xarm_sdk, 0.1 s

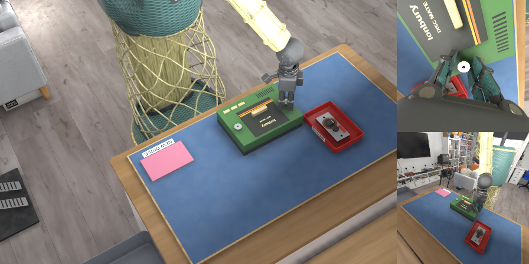R 761 94 99, 0 0 -100, -76 65 0, 35. Camera 1656 -651 1429, -56 25 -79, 51 85 -9
arm.set_servo_cartesian([761.3, 94.1, 98.6, 179.9, -0.4, -130.6])
arm.set_gripper_position(268)

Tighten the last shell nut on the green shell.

arm.set_servo_cartesian([760.6, 94.5, 97.4, 179.9, -0.4, -103.1])
